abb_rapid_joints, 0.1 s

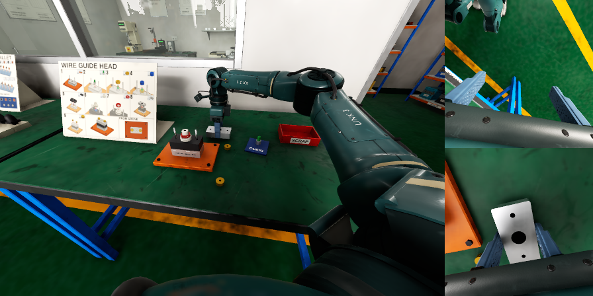R joints 105 34 -109 61 -74 87 -29, 590 -282 25, 0 0 -100, 80 -59 0, 52. L joints 25 133 1 111 138 -100 16, 265 387 240, 0 0 -100, 0 100 0, 110. Torso joints 242. Base. Head -28 37. Camera 106 -41 344, 70 -37 -60, -47 -88 0
T_ROB_R: MoveAbsJ [105.2,34.3,-108.8,61.1,-74.3,87.4,-29.2], vmax, fine, tool0;
T_ROB_R: g_MoveTo 51.7;
T_ROB_L: MoveAbsJ [24.7,133.3,1.0,110.7,138.3,-100.4,15.8], vmax, fine, tool0;
T_ROB_L: g_MoveTo 110.0;
Set_torso [242.5];
Set_base [0.0,0.0,0.0];
Set_head [-28.0,37.0];

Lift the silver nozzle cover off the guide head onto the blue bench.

T_ROB_R: MoveAbsJ [104.3,34.4,-108.9,61.3,-74.6,86.5,-29.1], vmax, fine, tool0;
T_ROB_R: g_MoveTo 41.7;
Set_base [-0.2,0.0,0.0];
